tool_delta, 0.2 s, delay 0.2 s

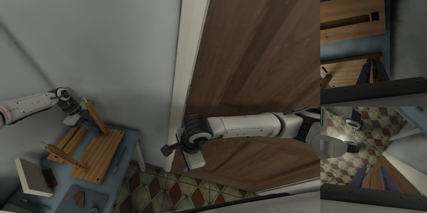R 95 532 169, 0 100 0, -24 0 97, 48. L -347 593 353, 30 95 -7, 23 0 97, 20. Base. Head -8 48. Camera 1358, 0 74 67, 100 0 0

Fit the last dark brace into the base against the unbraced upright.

L501500500500500500500 B500500500 E526506
